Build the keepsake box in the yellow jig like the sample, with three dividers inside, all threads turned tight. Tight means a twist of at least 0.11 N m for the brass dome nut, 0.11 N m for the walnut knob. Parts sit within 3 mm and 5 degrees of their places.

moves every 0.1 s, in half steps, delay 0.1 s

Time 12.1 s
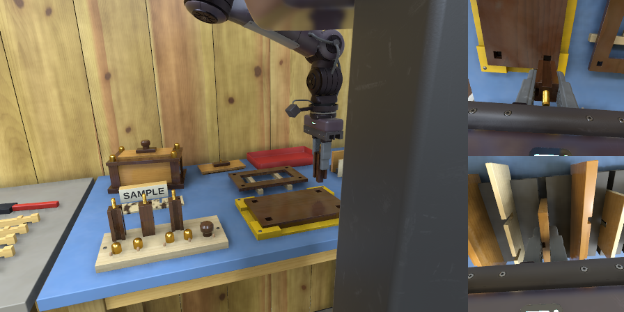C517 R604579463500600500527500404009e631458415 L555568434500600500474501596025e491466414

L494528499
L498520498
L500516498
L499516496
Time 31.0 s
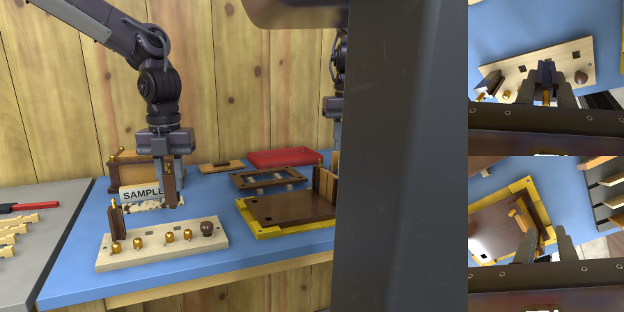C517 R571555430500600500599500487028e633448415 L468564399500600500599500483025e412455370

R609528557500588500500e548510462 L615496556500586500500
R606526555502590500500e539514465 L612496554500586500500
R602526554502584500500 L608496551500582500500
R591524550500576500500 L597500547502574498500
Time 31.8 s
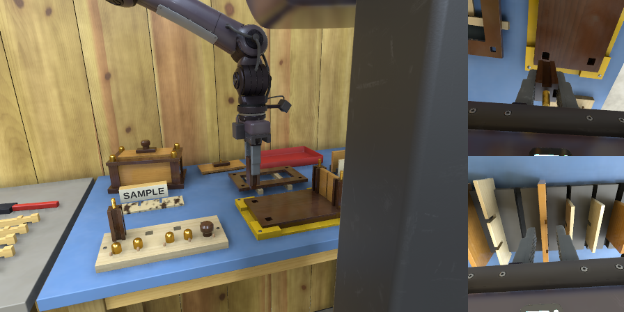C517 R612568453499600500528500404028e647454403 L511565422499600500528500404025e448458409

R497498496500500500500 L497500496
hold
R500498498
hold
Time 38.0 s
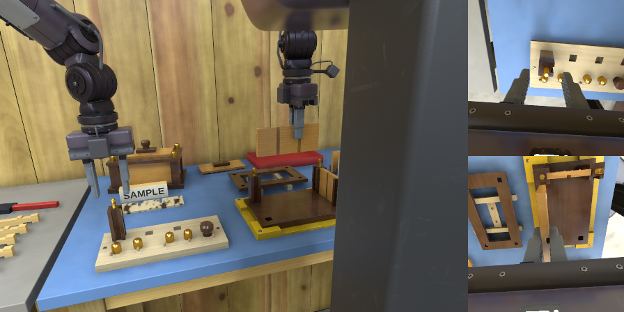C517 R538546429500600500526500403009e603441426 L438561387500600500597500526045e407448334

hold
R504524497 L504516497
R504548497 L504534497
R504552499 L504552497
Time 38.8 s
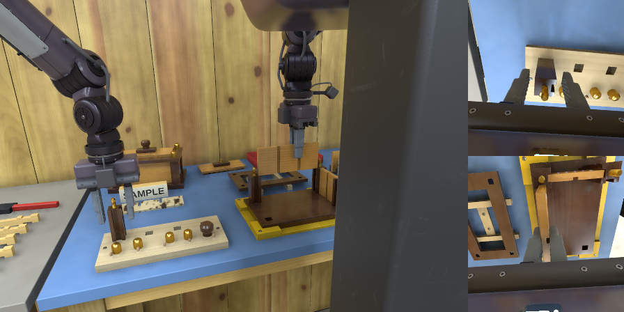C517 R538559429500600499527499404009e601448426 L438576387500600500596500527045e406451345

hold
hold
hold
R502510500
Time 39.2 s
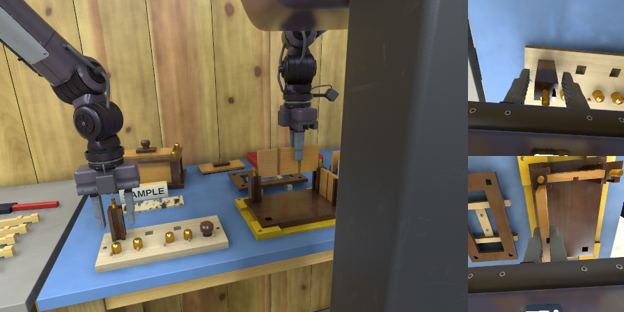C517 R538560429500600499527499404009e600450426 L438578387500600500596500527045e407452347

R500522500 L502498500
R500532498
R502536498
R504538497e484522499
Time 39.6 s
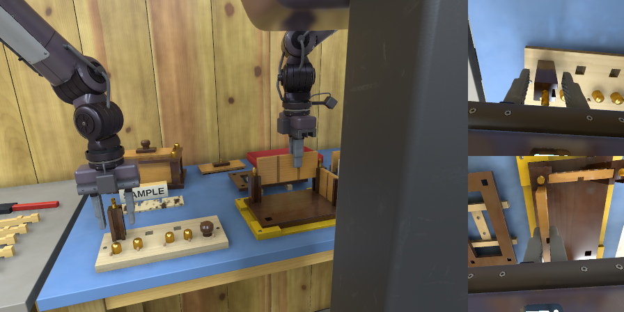C517 R538565429500600499527499404009e599453426 L438578387500600500596500527045e407452347

R504536497e486518498
R502530498
R502526498
R502518500
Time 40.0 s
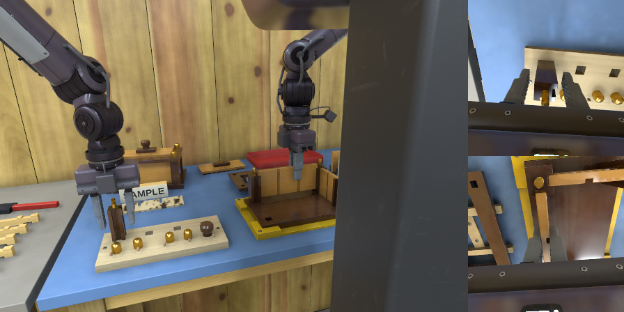C517 R538573429500600499527499404009e597457426 L438578387500600500596500527045e407452347

R502510498500500500519
R502504498
hold
hold
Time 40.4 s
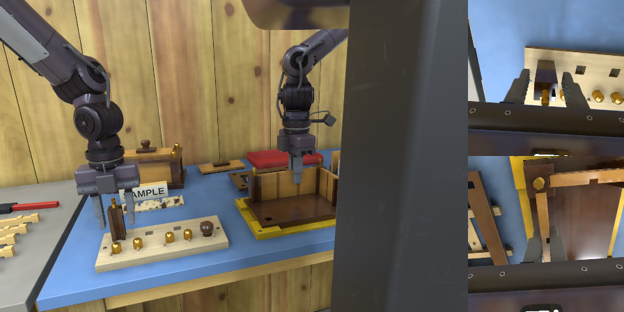C517 R538575429500600499527499404009e596459425 L438578387500600500596500527045e407452347

L502498500
hold
hold
R504498497
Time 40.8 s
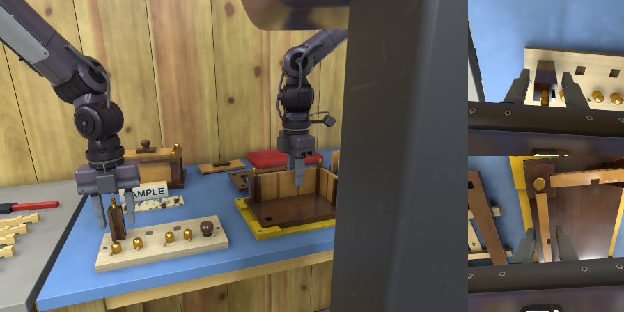C517 R538576429500600499527499404028e596459425 L438578387500600500596500527045e407452347

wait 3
L502498498500500500460
L502498498500500500460
L502498498500500500460
hold
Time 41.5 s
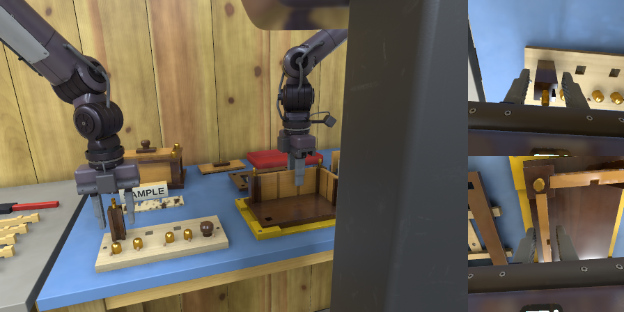C517 R538576429500600499527499404028e596459425 L438578387500600500596500527045e407452347

L502498500500500502460
hold
hold
hold
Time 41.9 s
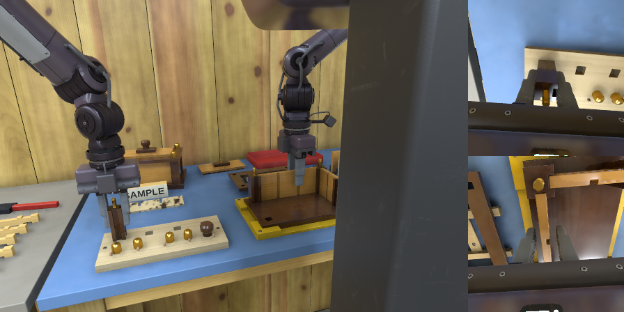C517 R538576429500600499527499404028e596459425 L438578387500600500596500527025e407452347

R502490498 L502492498
R502474498 L502482498
R502446498 L502468498
R504418497 L504456497
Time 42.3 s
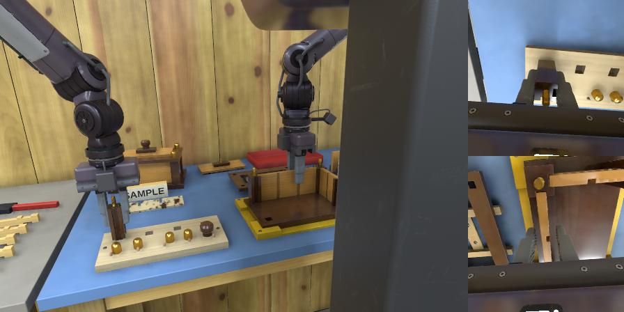C517 R538573429500600499527499404028e597458426 L438576387500600500596500527025e407452346

R513412506e523442504 L506442497
R530428523 L508422501500496500500e501486457
R554458542500500500500 L531424501498482500500
R575488563 L568448509498464500500
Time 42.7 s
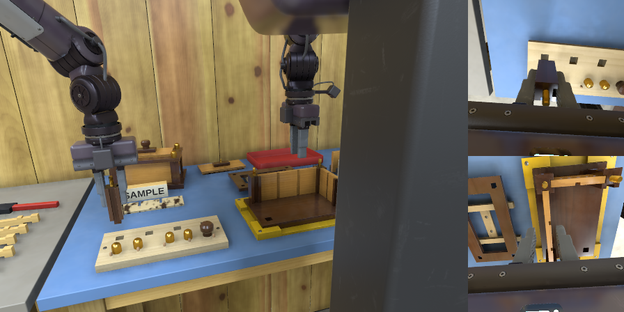C517 R541556432500600500526500404028e603446426 L439563387500600500596500528025e407449336

R589512574 L600480514500448500500
R592518580 L617498519500436500500
R592520576 L623508518500432500500
R587518573 L622510516500430500500
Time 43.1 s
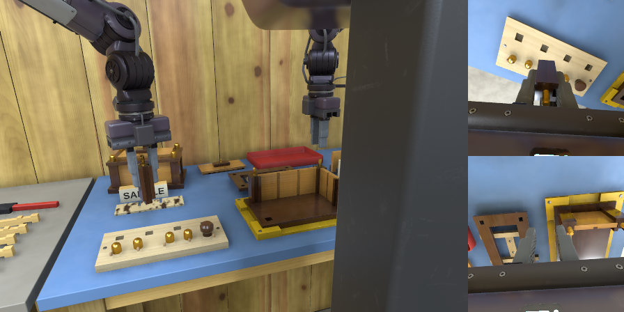C517 R559556447500600499526499404028e615444423 L458557390500600500579500561025e407451350

R587516573 L622510512500430500500e556538645
R589516572e517524493 L624510512500430500500e576542639
R589518572 L624510514500430500500e589548623
R589520574e498534498 L624510516500428500500e601550605
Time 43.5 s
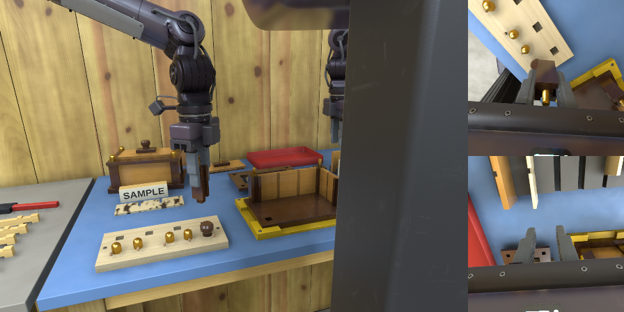C517 R578561465500600499527499404028e621447421 L485560394500600500538500592025e419460381

R585518573e486538502 L618510515500432500500e606544588
R582520567e473544507 L609512512500438498500e605524574
R564518554502500500500e464544506 L583516509502452498500e583514549
R538516532 L547518504502472500500
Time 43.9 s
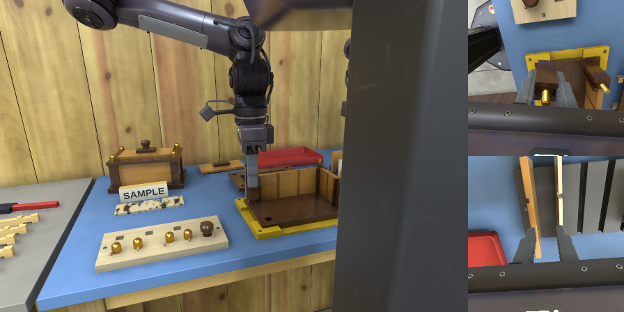C517 R598566481500600499527499404028e619454422 L511562398500600499488501599025e442469402

R514508514 L520516499500486500500
R502500502 L504506497
hold
hold
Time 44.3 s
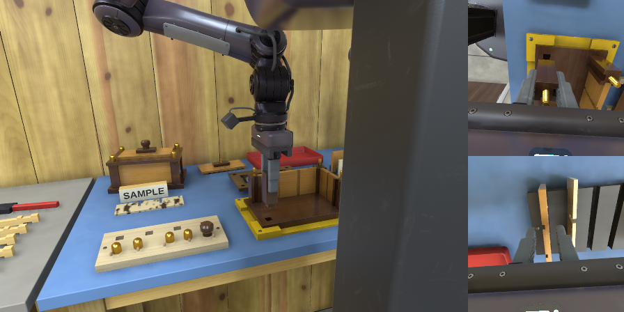C517 R603568487500600500527500404028e615459422 L518566399500600500474500597025e449472405

hold
hold
R499498494
R497498492 L496500499
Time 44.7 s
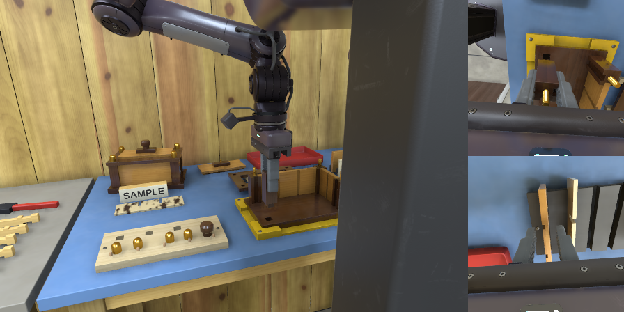C517 R604568487500600500526500404028e615459422 L518566399500600500474500597025e449472405

hold
hold
hold
hold
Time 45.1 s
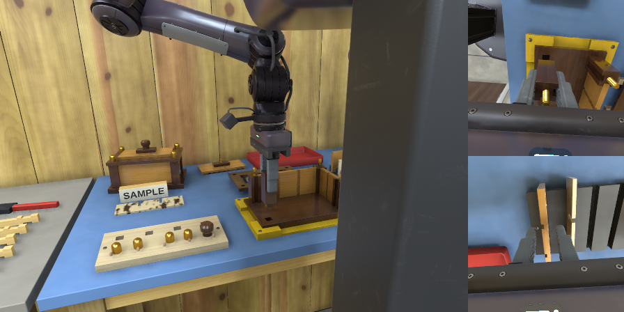C517 R603568486500600500526500404028e615459422 L517566399500600500474500597025e449471405

R497518496 L497524496
R495540497 L497546496502498498500
R495548497 L497542496
R496542499 L498528498
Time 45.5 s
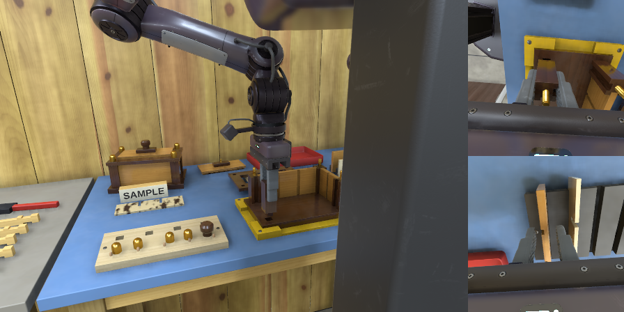C517 R603575486500600500526500404028e612463422 L517572399500600500473500596025e449474404

R497524496 L498522498
L500518498
R501496494 L500508498
hold
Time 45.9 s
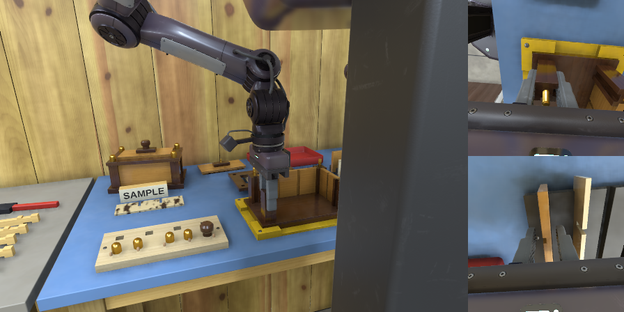C517 R602579487500600500527500404028e607469422 L517576399501600500473500596025e449477403

hold
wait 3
R499496494
hold
R499496494
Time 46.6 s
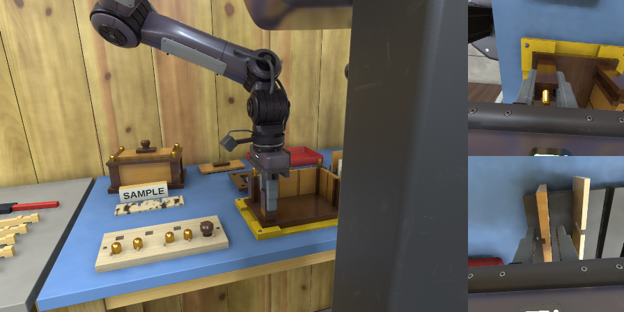C517 R603579486500600500527500404028e607468422 L517576399501600500473500596025e449477403

hold
hold
R499496494500502500472 L499504496500500500521
hold
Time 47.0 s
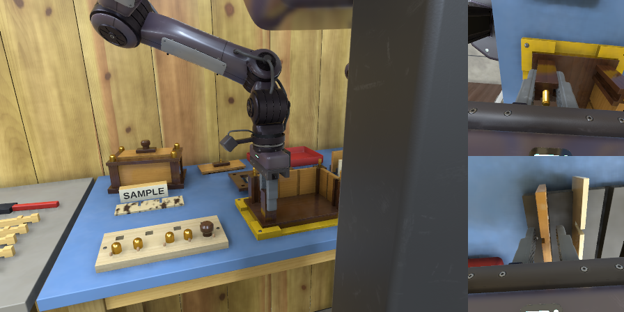C517 R603579486500600500526500404028e607468422 L517576399501600500473500596025e449477403

hold
L500502498
hold
hold
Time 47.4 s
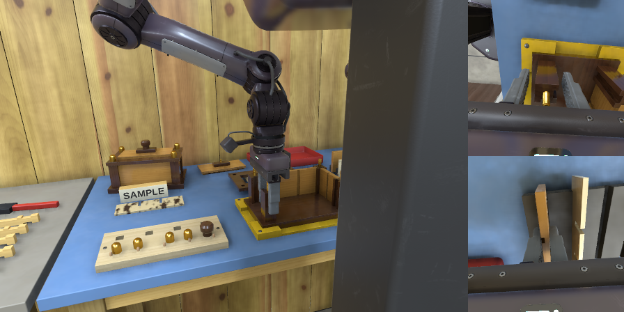C517 R603579486500600500526500403009e608468422 L517577399500600500473500596046e449477403

R499494494 L497496496
R499486494 L493488495
R499474496 L485482492500498500481
R499464496 L455486483500492500500
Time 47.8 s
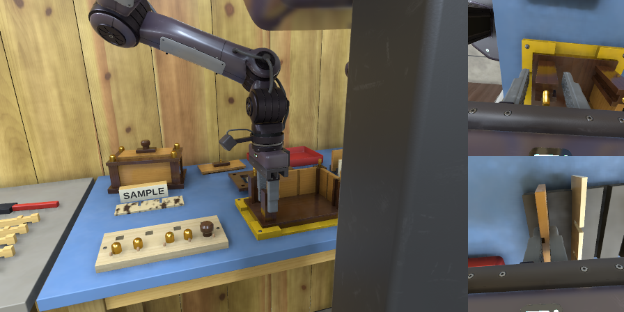C517 R603578486500600500526500403009e609467422 L516575399501600500473500596046e449477402

R499456492 L421492475500486500500e427476463
R496434488 L399498466500482500500e410470444
R489416482 L388500462500482500500e402466425
R470416456 L386500460500480500500e402462409
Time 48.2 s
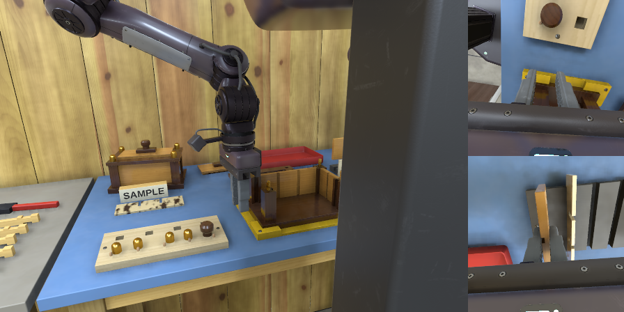C517 R602566486500600500526500403009e616459422 L499574393500600500463500593027e434472394

R449426427 L386500460500480500500e412458397
R439438411 L386500462500480500500e425454389
R434450406 L386502462500480500500e438452383
R431458404 L386502462500480500500e454452380
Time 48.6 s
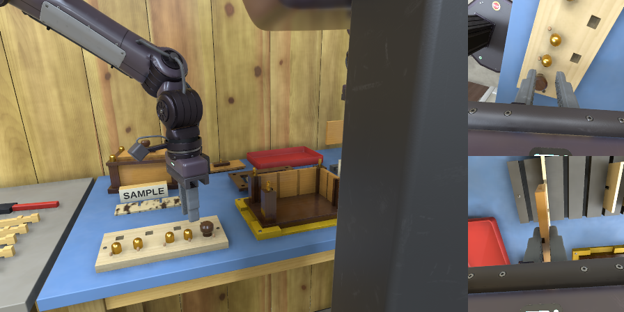C517 R591551470500600501525500403009e629447417 L473574385501600500449500586027e414462371

R431458404 L388502462500480500500
R431458404 L393502465500482500500
R433458404 L403504467500484502500
R434458406 L431508477500488502500
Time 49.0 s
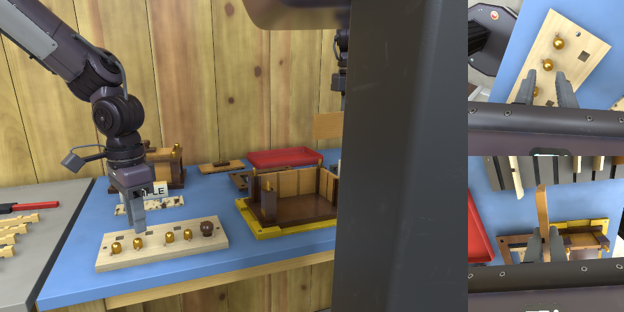C517 R575541449500600500525500403009e634443415 L449575377501600500437500578027e407452345

R434458408e476476512 L461510486500492500500
R434458408e459452519 L485506494e500500498
R434458406e447442521
R433460404e437450521
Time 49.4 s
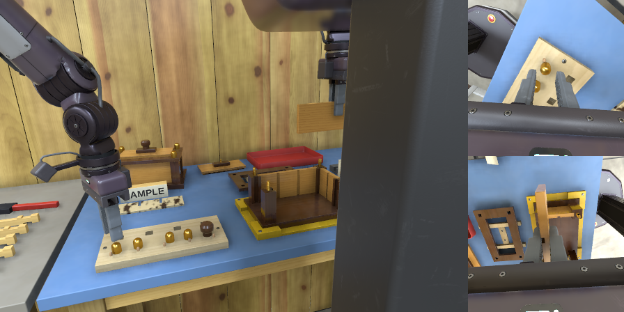C517 R560531428500600500526500403009e629437417 L441576375501600500433500574027e407450337

R436470405e430460520
R444498416e424478521
R454532433e427508522
R473560458e449542521
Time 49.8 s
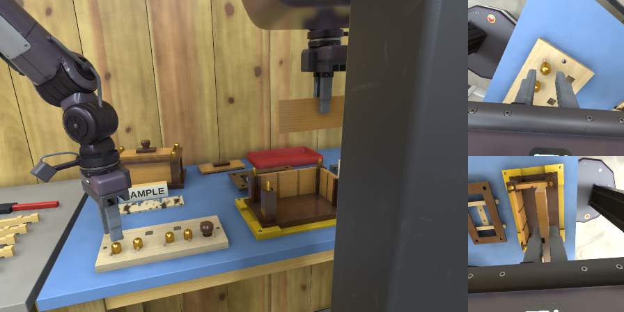C517 R546529409501600500526500403009e614428422 L441577374501600500433500574027e406449338

R491574481e474566516
R501566494e487556510 L504498499
R504546497e491530506
R502524498e494512503
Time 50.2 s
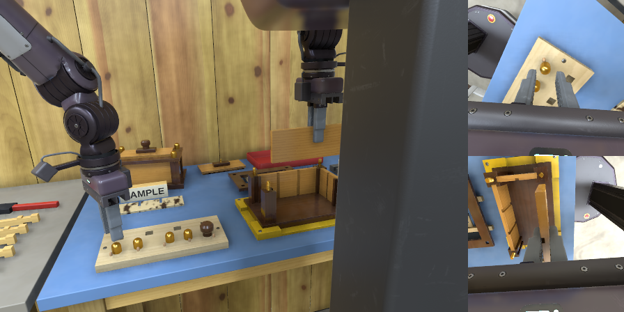C517 R544543405500600500526500403009e606439425 L441577375501600500433500574027e406450338

Re496506501
hold
hold
R504498499
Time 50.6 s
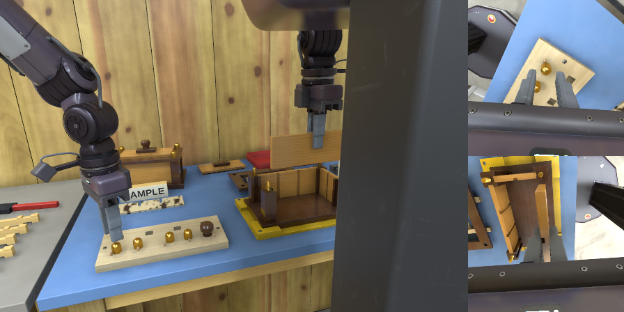C517 R543545405500600500526500403009e605440425 L441577374501600500433500574027e406450337

hold
R504498499 L504498499
R506500501 L506498499
R506500501
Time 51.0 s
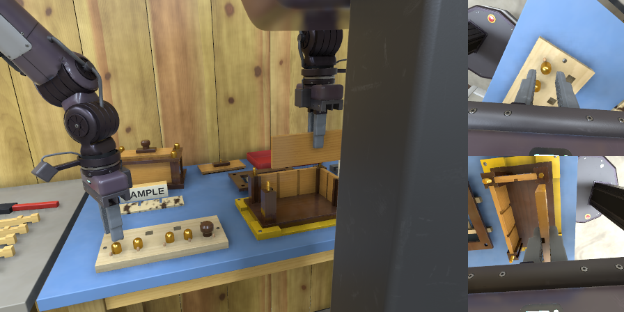C517 R544545406500600500526500403009e605440425 L441577375501600500433500574027e406450338

hold
hold
R502526500
R502550500
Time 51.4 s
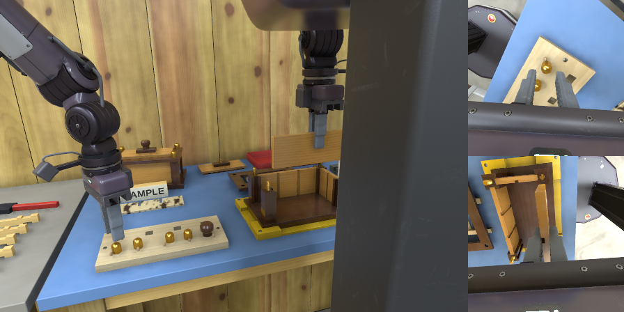C517 R544546406500600500526500403009e606440425 L441577375501600500433500574027e406450338

R502552498
R500542498
R502532498
R504522497
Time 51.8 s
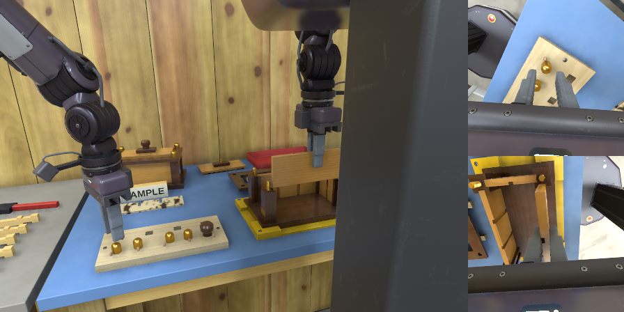C517 R544557406500600500526500403009e604448426 L441577375501600500433500574027e406450338

R504512497
hold
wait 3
R502498498
R499498496
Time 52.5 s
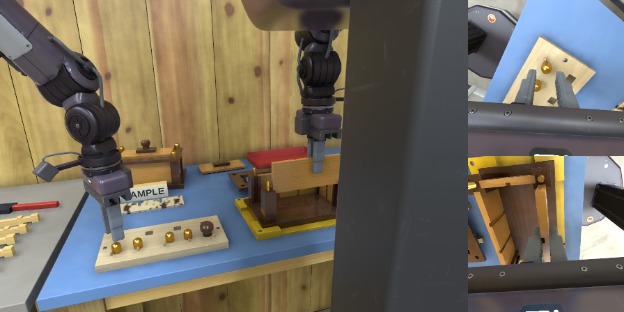C517 R544560406500600500526500403009e603450426 L441577375501600500433500574027e406450338

hold
hold
hold
R504510499
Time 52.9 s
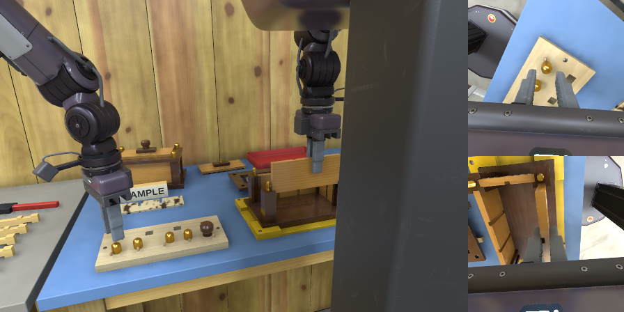C517 R544560406500600500526500403009e603450426 L441577375501600500433500574027e406450338

R504524499
R502532498e488516500
R502536498
R502536500
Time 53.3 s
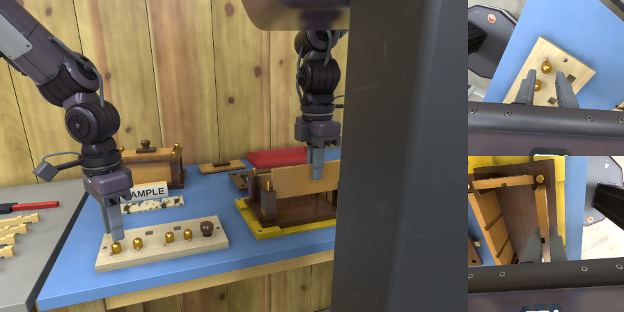C517 R544564406500600500526500403009e602453426 L441577375501600500433500574027e406450338

R502536498
R502532498
R504526499
R502516498
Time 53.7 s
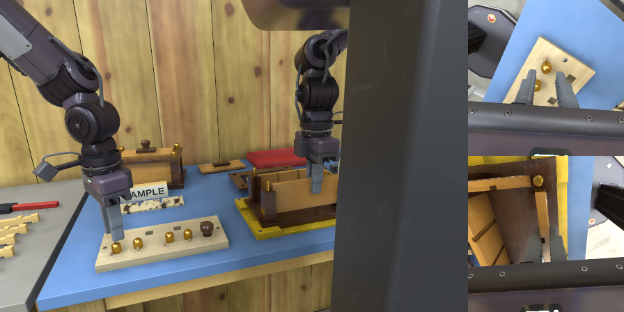C517 R544573406500600500526500403009e600458425 L441577375501600500433500574027e406450338

R502510498502500500519
R502506498
hold
R502502498500500500500
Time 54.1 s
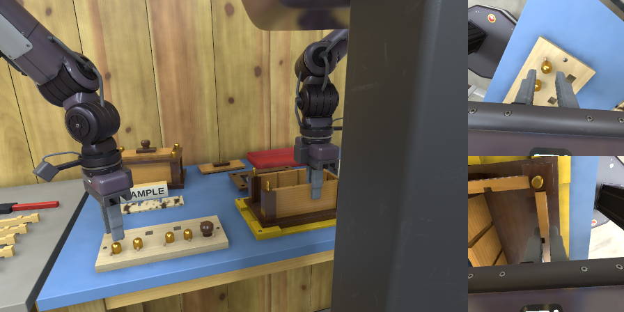C517 R544575406500600500526500403009e600460425 L441577375501600500433500574027e406450338

hold
hold
hold
hold
R504482497
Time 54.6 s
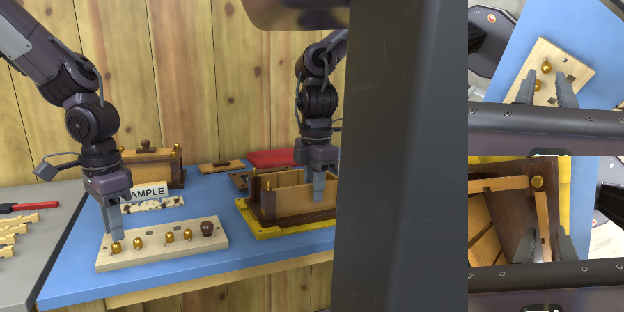C517 R544576406500600500526500403028e600460425 L441577375501600500433500574027e406450338

R504460499
R502432500e511452506
R506410497e519440505
R527420502e534442498
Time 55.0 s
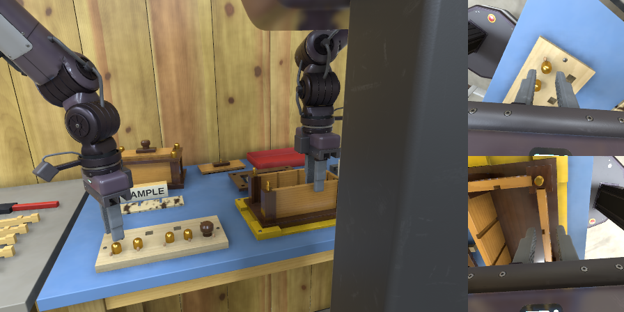C517 R544567406500600500526500403028e601454426 L441577375501600500433500574027e406450338

R552444506
R583476513
R606502517e613496463
R616518517e627520448
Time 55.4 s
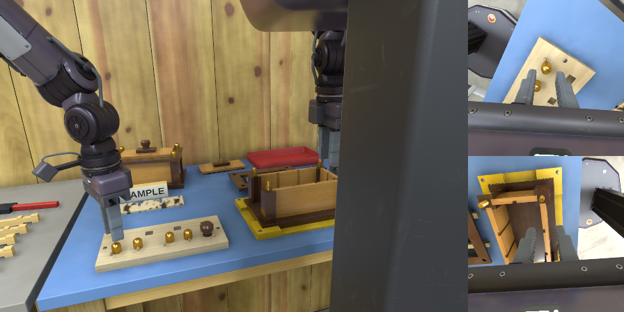C517 R555554408500600501526501403028e615444423 L441577374501600500433500574027e406450338

R618524517500498500500e626530428
R614522518e621534413
R614522518e608528403
R614524518e582512409
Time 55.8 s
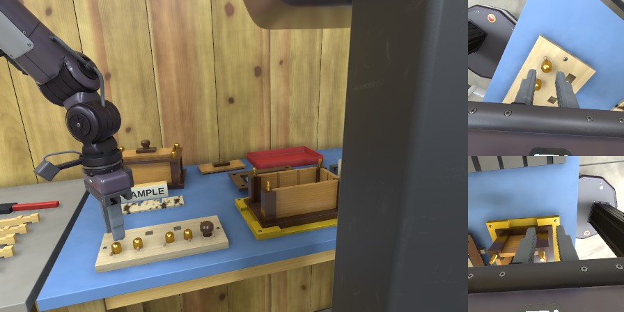C517 R580559412499600500526500404028e643450408 L442576375501600500433500574027e406450338

R612522518e567502414
R608522519e551506419
R600524516
R571522511
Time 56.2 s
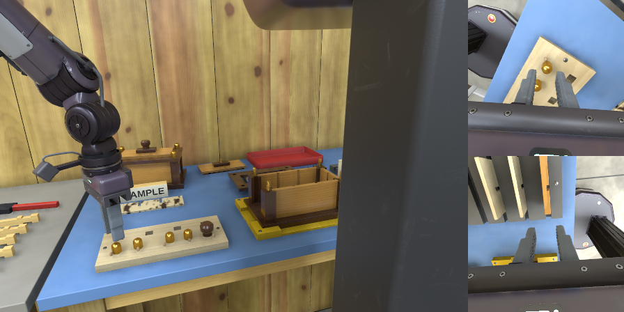C517 R605564416500600500526500404028e659452387 L442576375501600500433500574027e406450338

R539518506
R517508503
hold
hold
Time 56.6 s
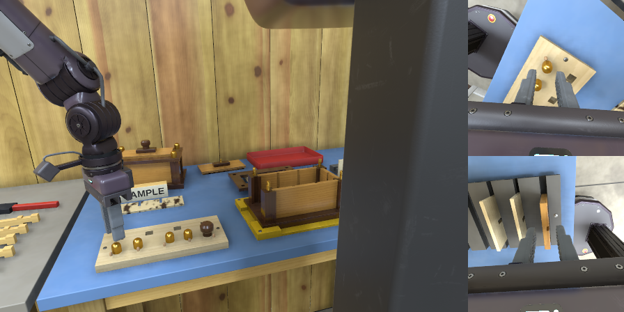C517 R616568418500600500527500404028e662452382 L442576375501600500433500574027e406450338

hold
hold
R500500498
R498502498
